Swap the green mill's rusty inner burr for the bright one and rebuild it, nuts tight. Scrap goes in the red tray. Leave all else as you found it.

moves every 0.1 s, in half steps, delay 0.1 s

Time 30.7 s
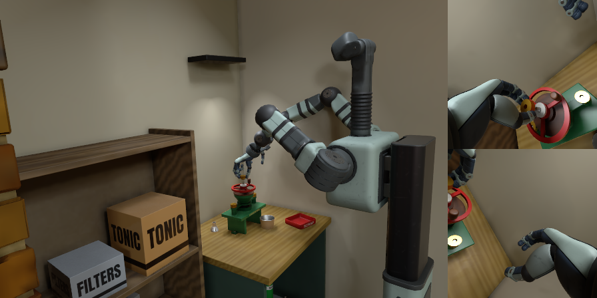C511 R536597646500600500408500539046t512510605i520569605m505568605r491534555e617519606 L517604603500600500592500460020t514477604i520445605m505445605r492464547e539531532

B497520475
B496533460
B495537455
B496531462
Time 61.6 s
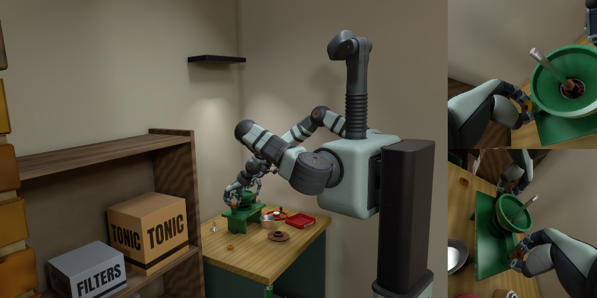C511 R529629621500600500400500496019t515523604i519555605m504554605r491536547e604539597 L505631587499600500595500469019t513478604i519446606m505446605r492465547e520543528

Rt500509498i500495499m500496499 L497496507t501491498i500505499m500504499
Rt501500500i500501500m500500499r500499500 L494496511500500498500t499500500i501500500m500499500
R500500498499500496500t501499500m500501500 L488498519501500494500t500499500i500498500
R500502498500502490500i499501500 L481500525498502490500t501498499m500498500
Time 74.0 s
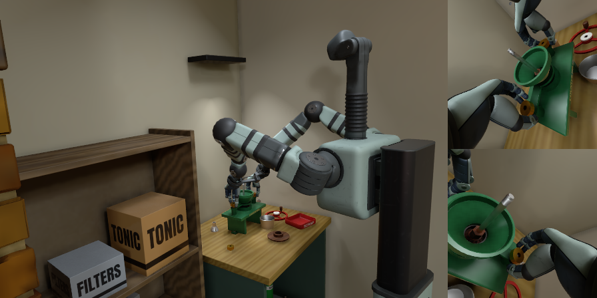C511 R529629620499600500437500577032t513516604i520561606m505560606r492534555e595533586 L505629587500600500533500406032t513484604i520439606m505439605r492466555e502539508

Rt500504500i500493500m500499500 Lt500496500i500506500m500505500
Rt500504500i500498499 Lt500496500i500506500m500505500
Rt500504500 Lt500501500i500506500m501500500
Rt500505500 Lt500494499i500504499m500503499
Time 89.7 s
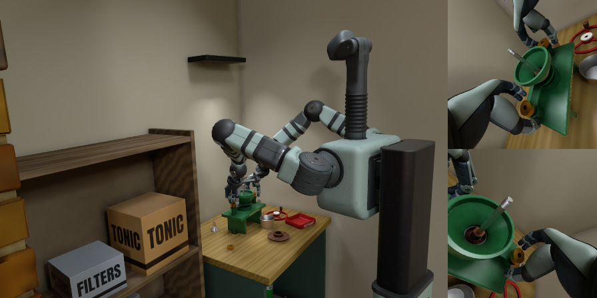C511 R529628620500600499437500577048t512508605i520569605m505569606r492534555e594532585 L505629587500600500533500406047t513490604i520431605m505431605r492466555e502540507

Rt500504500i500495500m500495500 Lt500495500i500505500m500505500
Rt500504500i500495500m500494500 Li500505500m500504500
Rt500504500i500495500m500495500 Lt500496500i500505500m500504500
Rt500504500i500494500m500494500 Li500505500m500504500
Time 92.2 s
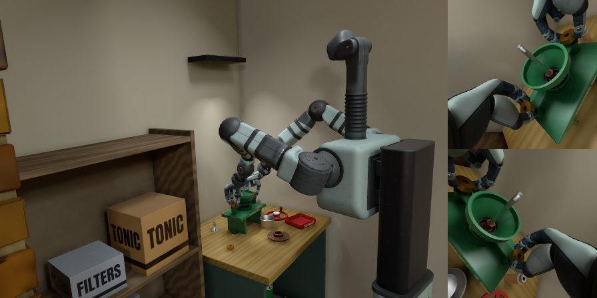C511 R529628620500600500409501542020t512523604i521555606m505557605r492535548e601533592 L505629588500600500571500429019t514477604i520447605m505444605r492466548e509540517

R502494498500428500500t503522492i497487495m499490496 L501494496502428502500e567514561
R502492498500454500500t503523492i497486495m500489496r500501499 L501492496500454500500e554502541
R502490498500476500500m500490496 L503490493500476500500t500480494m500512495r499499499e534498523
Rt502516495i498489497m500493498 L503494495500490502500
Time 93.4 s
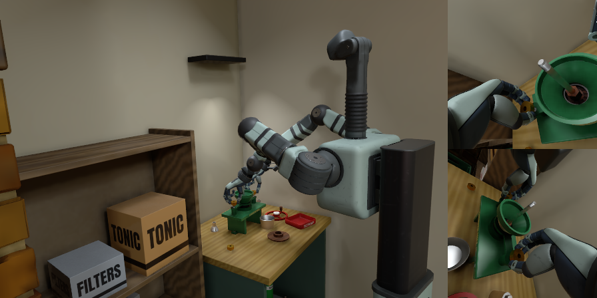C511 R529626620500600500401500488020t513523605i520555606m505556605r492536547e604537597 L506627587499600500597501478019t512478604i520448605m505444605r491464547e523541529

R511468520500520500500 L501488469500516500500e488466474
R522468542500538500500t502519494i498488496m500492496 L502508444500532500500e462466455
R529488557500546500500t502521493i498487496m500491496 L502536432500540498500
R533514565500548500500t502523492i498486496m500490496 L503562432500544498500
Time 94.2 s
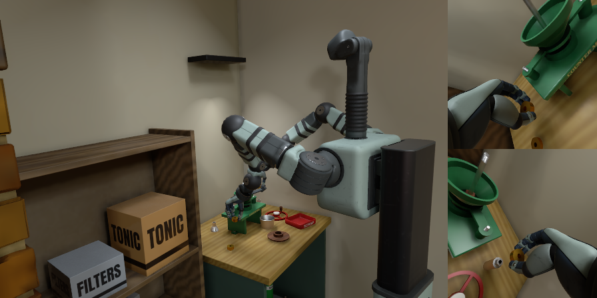C511 R538627640500600500408500539019t512523604i520554606m505556605r492536547e609536599 L506641568500600500577500437019t512478604i520448605m505444605r491464547e508539515

R521562540500548500500 L504570464500536500500
R518568535502550500500 L502556479500528500500
R514572526502548500500 L500536492500514500500
R513576520502546500500 L502522498
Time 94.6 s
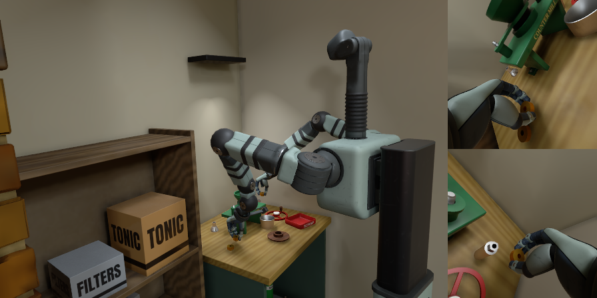C511 R543641650500600500428500570019t512523605i521554606m505556605r492536547e605546601 L506657560499600500558500418019t512478604i520448605m505444605r491464547e500548509

R508570510500542500500 L504512499
R505558503500536502500 L502510498
R502538500502520502500
R502520498502506500500 L502500498
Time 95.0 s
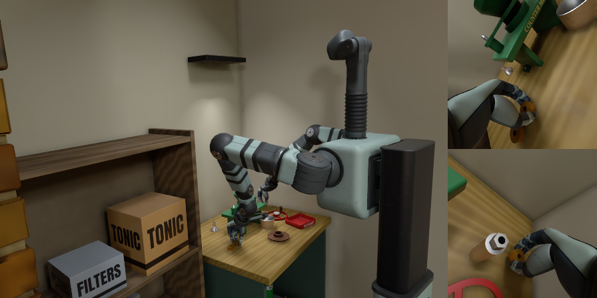C511 R544656653500600499454500589019t512523605i521554606m505556605r492536547e599560600 L506661560500600500556500417019t512478604i520448605m505445605r491464547e499552510

R502512498
R502508498
R502504498
R502502498
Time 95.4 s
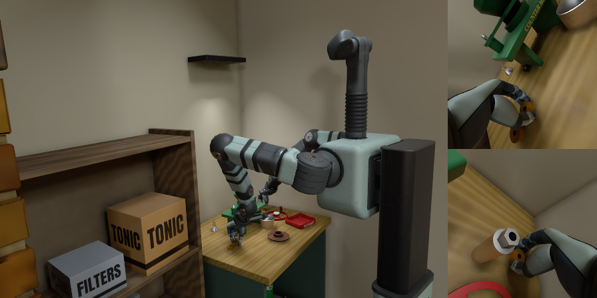C511 R544660653500600500456500590019t512523605i521553605m505556605r492536547e597564599 L506661560499600500556500417019t512478604i520448605m505445605r491464547e499552510

hold
hold
Rt503518494i498490497m500493497 Lt501484495i499508498m500509496
R503500497t501506499i499497499m500497499 Lt500494499i500503500m500503499
Rt500499500i500501500m500501500 L502498500t500501500i500499500m500499500
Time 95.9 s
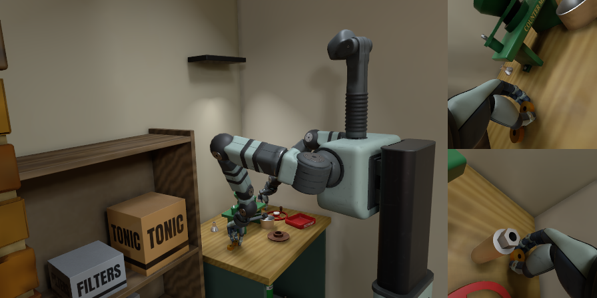C511 R544660653500600500456499590019t512523605i521553605m505556605r492536547e597564599 L507661560500600500556500417019t512478604i520448605m505445605r491464547e499552510

R502500498
Ri500501500m500501500 L502500500500502500500i499499499m500499500
R502498498t500499500i500501500m500501500 L500498498t500501500i500499500m500499500
R502488498t500497500i500503500m500503500 L500488498t500502500i500497500m500497500
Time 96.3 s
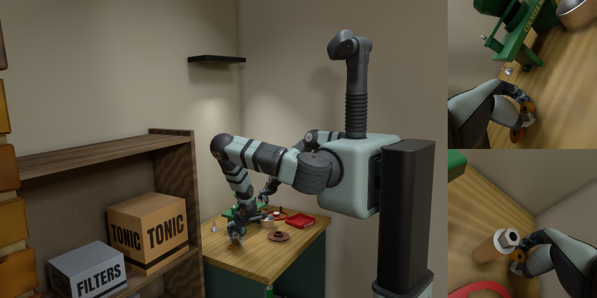C511 R544660653500600500456500590023t512520605i521555606m505557605r492536547e597564599 L507661560500600500556500417023t512480605i520446605m505443605r491464547e499552510

R502474498t501494500i500509500m500507500r500499502 L502474498500498500500t500506500i500491500m500493500r500501502
R501450496500492500500t501492500i499510500m500509500r500498505 L502454502500494500500t500508500i500489500m500492500r500501504e502472489
R500430490500482500500t501494500m500506501r500498506 L503436503500490500500t501505500r500501504
R493416479500476500500t500497500i499503500r500498505 L501420512500488500500i500496500r501501505
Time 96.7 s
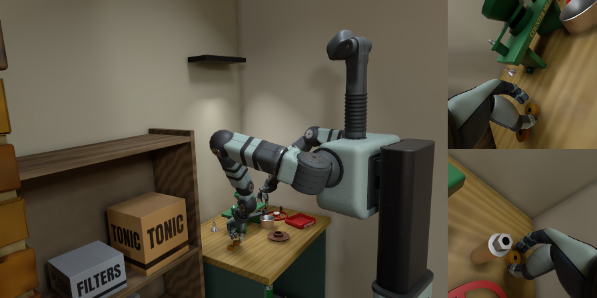C511 R544655653500600500454500589035t512516605i521563606m505564605r492535548e598559599 L506656560500600500557500418035t512485605i520439605m505437605r491465548e499548508

R488412466500472500500m501500500r500499504 L501414522500486500500r501501504
R481418451500472500500r500500503 L499418533500484502500r500501504
R472428439500472500500 L498422546500484502500
R468444427500472500500e504456483 L496432558500484500500
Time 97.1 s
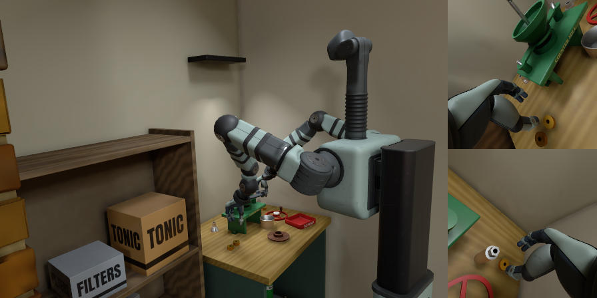C511 R541637646500600500437500578041t512513605i520566606m505566605r492533554e603542598 L506638565500600500566500425040t513487605i520435605m505434605r492466554e504535508

R464456420498472500500 L497444568500486500500r500500501
R464468420498474500500 L496460575500486500500
R467480425500476500500 L497478570500488500500
R475490440500482500500 L499496551500492502500
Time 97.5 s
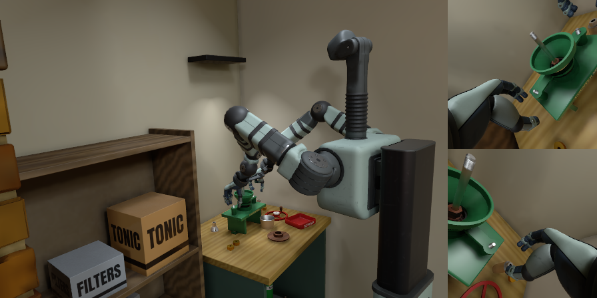C511 R533627629500600500423500563041t512512605i520566606m506566605r492534555e603533593 L505626580500600500574500433041t513487605i520435605m505434605r491466555e513530514

R486496462500490500500 L499508525500494502500
R493496479500494500500 L500508508
R498498492
L502500498
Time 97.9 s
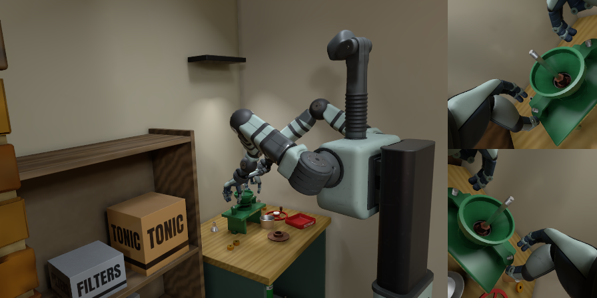C511 R529626620500600500417500555041t512512605i520566606m506566605r492534555e601531590 L505627588500600500577500436041t513487605i520435605m505434605r491466556e517533520

hold
R502498500
hold
L500498498
R502498500
L500498498
hold
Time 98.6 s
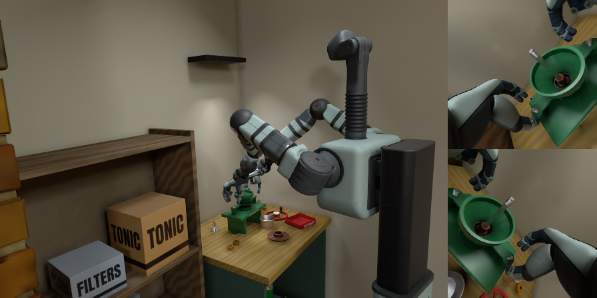C511 R529626620500600500417500555041t512512605i520566606m506566605r492534555e601531590 L505627588500600500577500436041t513487605i520435605m505434605r491466556e517533520

hold
R500512498t500502500i500498500m500498500 L502514498t500498500i500502500m500502500
R500526498t501504500 L502526498t500496500
R500532498t501511498i499494499m499495499r500500499 L500532498t500489499i499505500m500506499r500500498
R500530498t500503500i500498500m500499500r500500501 L500530500t500498500i500501500m500501500r501500500
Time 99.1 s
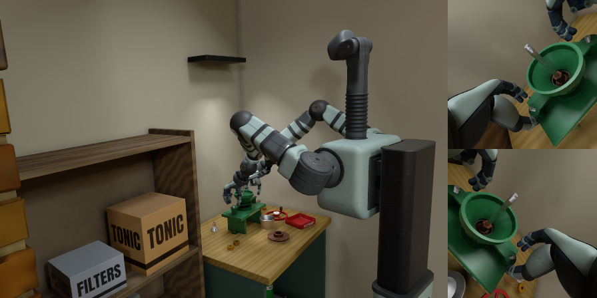C511 R529628620500600500417500555038t512514605i520564606m506565605r492534555e600533591 L505630588500600500577500436038t513486605i520436605m505435605r491466556e516535521

R502518498t500499500i500501500 L502518498t500502500r500500501
Rt500495500i500502500r500500501 Lt500504500r500500501
Rt500497500 Li500499500
L502498498
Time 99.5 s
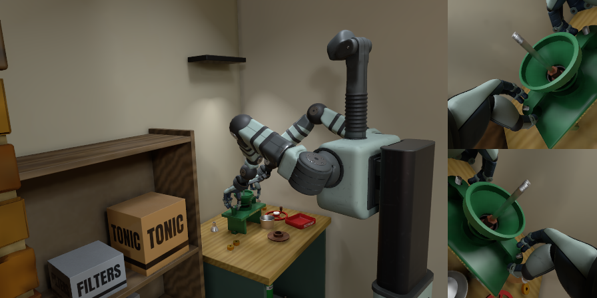C511 R529633621500600500417500555034t513516604i520563605m506563605r492534556e599536592 L505634588500600500577500436035t513484604i520437605m505437605r492466556e516538523

Rt500502500i500498500m500498500 Lt500498500i500502500m500502500
Rt500505500i500495500m500495500 Lt500495500i500505500m500505500
Lm500505500
Rt500504500i500495500m500495500 Lt500495500i500505500m500505500
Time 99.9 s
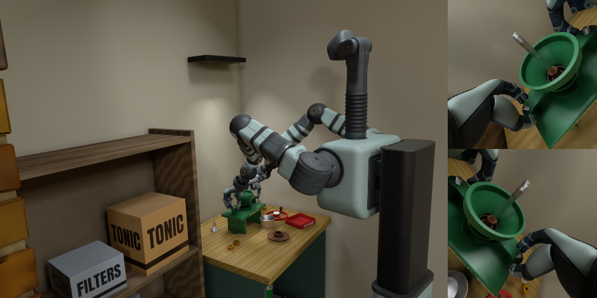C511 R529633620500600500417500555030t513518604i520560605m506561605r492534556e599535592 L505634588500600500577500436030t513482604i520440605m505439605r492466556e516538523

Rt500504500i500495500m500495500 Lt500501500i500505500m500505500
Ri500495500m500495500 Li500505500m500505500
Rt500499500i500499500m499500500 Li500505500m500505500
Rt500506499i500498499m500498499r500500499 Li500505500m500505500
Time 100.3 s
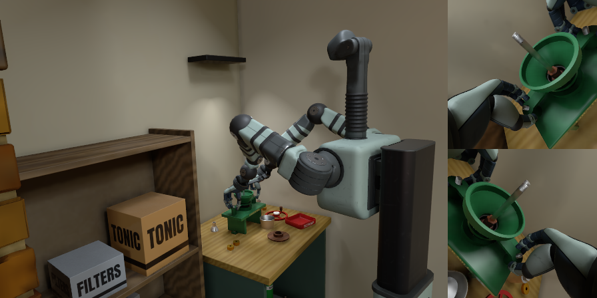C511 R529633621500600500417500555024t513520605i520556606m506556606r492534556e599535592 L505634588500600500577500436025t513483604i520445605m505445605r492466556e516538523

Rt501513497i499495499m500496498r500500497 Li500501500m500506500
Rt501518495i499493498m500492497 Lt500495499i500502499m500501499
Lt501488498i499504499m500503498r500500498
Rt502517495i499491497m499491497r500500498 Lt501485497i499506498m500504497
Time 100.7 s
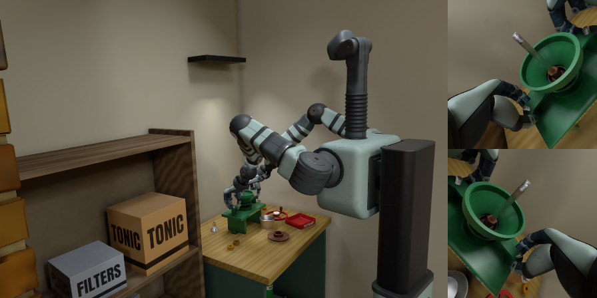C511 R529633620500600500417500555021t512522604i520556605m506556605r492534553e599535592 L505634588500600500577500436023t513483604i520447605m505447605r492466555e516538523

Rt502511497i499493498m499494498r500500498 Lm500505498r500500497
Rr500500498 Li499507498m500506498
Rr500500498 Lr500500498
Rr500500498 Lr500500498
Lr500500498
Rr500501498 L502496498
R502490498 L502490498r500500498
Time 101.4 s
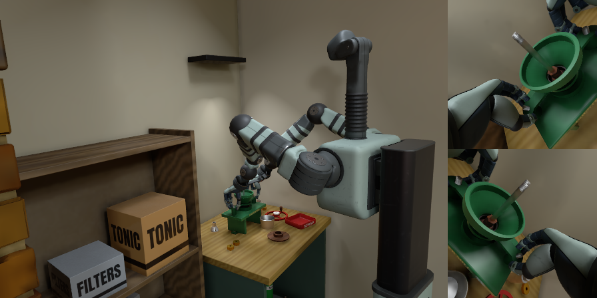C511 R529633620500600500417500555021t512521604i519556605m505555605r492534550e599535592 L505634588500600500577500436022t512482604i520448605m506448605r492466551e516538523

R502480498 L502482498
R502474498r500501498 L502474498
R502470498 L502468498r500499498
R502456498t503513497 L502456498t502486497m499507497e497484486
